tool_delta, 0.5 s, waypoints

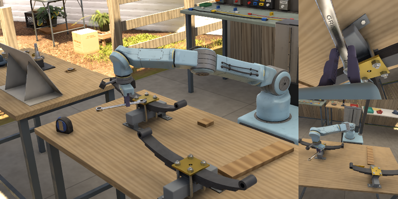R -145 699 1735, 1 100 0, -26 0 96, 18. Camera 824, -3 37 93, 100 7 0

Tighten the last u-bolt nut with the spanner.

R505492477500501479482
